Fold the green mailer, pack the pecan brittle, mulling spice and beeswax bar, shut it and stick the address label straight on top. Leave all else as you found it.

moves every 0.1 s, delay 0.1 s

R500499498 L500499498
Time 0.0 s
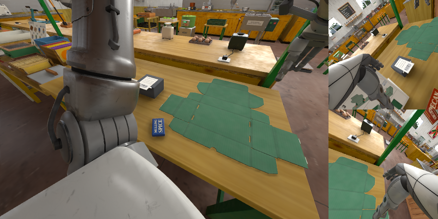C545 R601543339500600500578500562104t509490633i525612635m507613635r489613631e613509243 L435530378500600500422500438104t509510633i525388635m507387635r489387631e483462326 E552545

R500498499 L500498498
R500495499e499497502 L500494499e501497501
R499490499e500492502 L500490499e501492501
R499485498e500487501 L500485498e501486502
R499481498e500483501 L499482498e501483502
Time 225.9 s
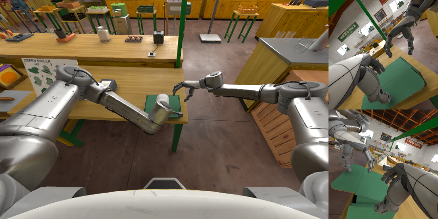C552 R525630382459590483412466534070t512508634i525594635m507594635r489594631e610563318 L501630356500595531499531405069t512491635i525407636m506406635r488406631e417567330 E500552

R482497527500500481500 L499516495503500499500e505512498
R481498527501499480500 L499515496504500499500t500502499e504512498
R480500527501499480500 L499510496
R479503526501499481500 L499503497501500500500
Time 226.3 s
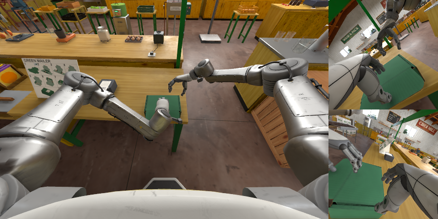C552 R519630394485597482406492534070t512508634i525594635m507594635r489594631e590552330 L501637355501593536499536407069t512491634i525407636m506406635r488406631e418571330 E500552

R478511521501499482500
R479519515501500484500
R484522505501500489500
R490520498501500494500
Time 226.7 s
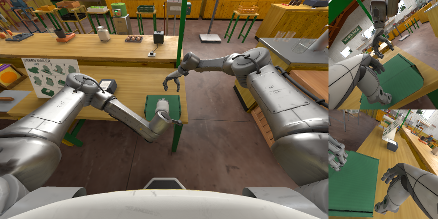C552 R512636402509598483407514533070t512508634i525594635m507594635r489594631e569554334 L501637354501593536499536407070t512492634i525407636m506406635r488406631e419571330 E500552

R496513495
hold
hold
R500499498 Lt500499500
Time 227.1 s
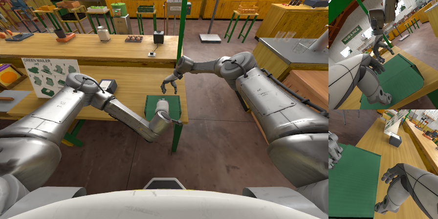C552 R510641402512598483407517533070t512508634i525594635m507594635r489594631e567555335 L501637354501593536499536407070t512493634i525407636m506406635r488406631e419571330 E500552

hold
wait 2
R501499497
hold
hold
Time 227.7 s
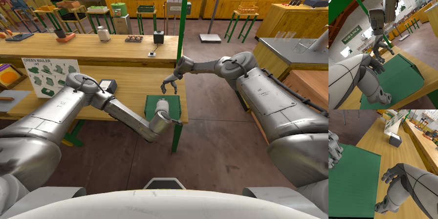C552 R510641401512598483407517533070t512508634i525594635m507594635r489594631e568555335 L501637354501593536499536407070t512492634i525407636m506406635r488406631e419571330 E500552

hold
R500503495
R501506492
R501507492
R501506494 L500500500501500500500
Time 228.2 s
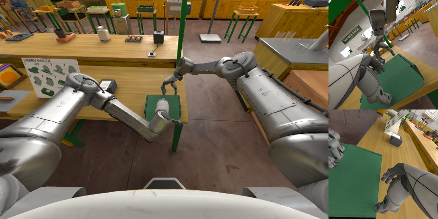C552 R511643400512598483407517533070t512508634i525594635m507594635r489594631e569555334 L501637354501593536499536407069t512492634i525407636m506406635r488406631e419571330 E500552

L501506501504500500500
Rt500501500 L501512502508500500500
L501515505510500500500
L500514508511500500500t500499501
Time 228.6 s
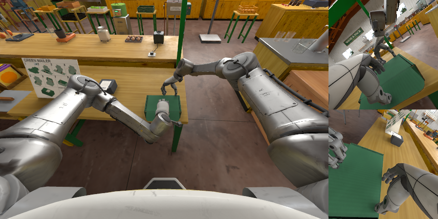C552 R511643400512598484407517533070t511507634i525594635m507594635r489594631e569556335 L501640356501591542499542409070t512493633i525407636m506406635r488406631e421576329 E500552

Ri500499500 L500512511512500500500e509511498
Rt500502500 L500510513511500500500t501495501
L500506513509500500500t501493501
L499502513507500500500t502490501
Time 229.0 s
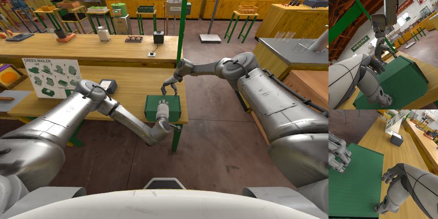C552 R511644400512598484407517533070t511507634i525594635m507594635r489594631e569556335 L501644360501584554499554416076t511499634i525407636m506406635r488406631e423580329 E500552

L500500512505500500500t502488501
L500499511t502486501
L500498507t503484500
Rt501503499i502499500 Lt503483500
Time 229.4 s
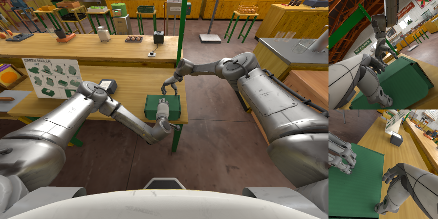C552 R511643400512598484407517533070t511507634i524594635m507594635r489594631e569556335 L501645364500582558499558418078t510500634i525407636m506406635r488406631e424580328 E500552

Rt501503500 Lt503482500
Rt501504500 Lt503484500
hold
Ri503499501 Lt502485500
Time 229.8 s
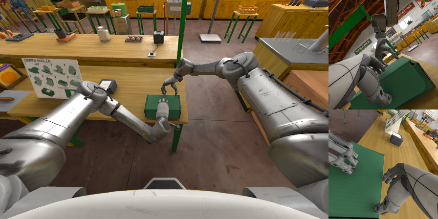C552 R511643400512598484407517534071t511507633i524594635m507594635r489594631e569556335 L501644364500581558499558419071t511493634i525407636m506406635r488406631e424580328 E500552

Rt501505501 L500497502
Ri503498501 L500495502501501499500
Ri503498500 L500493502501502499500
R500503496499499501500 L499493503500501500500t502486499e498490503
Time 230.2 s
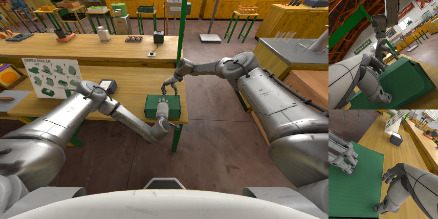C552 R511643400512598484408517534070t511507634i525594636m507594635r489594631e569555335 L501643365502581558498558419069t512491634i525407636m506406635r488406631e423579329 E500552

Rt500506500i501500500m500499500 L499492504499500500500
Rt501510500i500498500m500498500 L500491505499500500500
R499504495t501512500i500496500m500497500 L500491505498500500500t502489500
Rt501511500 L500490505498500500500
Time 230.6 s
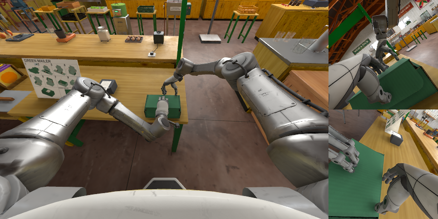C552 R511643400513598483407518533069t512508634i524595636m507592635r489594631e568556335 L501641366501583556497556417068t512490634i525407636m506406635r488406631e422575330 E500552

Rt500509500m500499500 L501492505t502489500
Rt500507500i501498500m500501500 L500495503500500500500t502489500
Rt500505500 L500497502
Rt500504500i501499500m500502500
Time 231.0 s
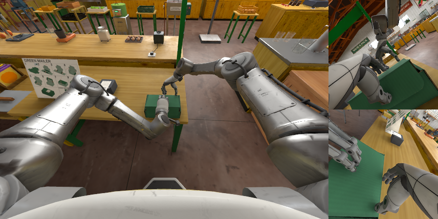C552 R511643400514598483407519533069t512508634i523595636m507591635r489594631e568556335 L501639366501584554497554416069t512492634i525407636m506406635r488406631e421574330 E500552

Rt500503500i501500500
R499503496499499499500 L500495502499500500500
R498502498497497494500 L500491504497500500500
R496500498497497493500t500502500 L500487506495500500500
L500486506494500500500e495481504
